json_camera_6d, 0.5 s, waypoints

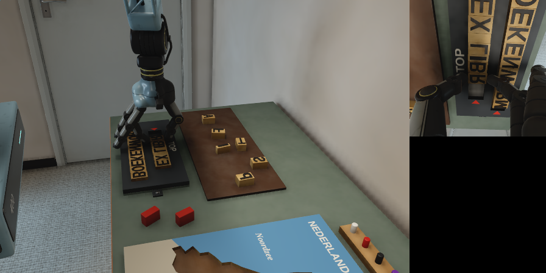R -139 -4 1016, -1 87 49, -97 11 -21, 39, tips 0 -33 176, 30 111 168, 0 29 178, -30 107 170. Camera 536, 1 -87 -50
{"arm": {"position": [-0.139, -0.004, 1.016], "rotation": [0.235, 0.483, -0.844, -0.972, 0.109, -0.209], "gripper": 0.039, "thumb": [0.000, -0.033, 0.176], "index": [0.030, 0.111, 0.168], "middle": [0.000, 0.029, 0.178], "ring": [-0.030, 0.107, 0.170]}}

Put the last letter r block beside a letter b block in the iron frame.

{"arm": {"position": [-0.138, -0.015, 1.009], "rotation": [0.236, 0.482, -0.844, -0.972, 0.108, -0.210], "gripper": 0.045, "thumb": [0.000, -0.036, 0.176], "index": [0.030, 0.112, 0.168], "middle": [0.000, 0.033, 0.178], "ring": [-0.030, 0.107, 0.170]}}
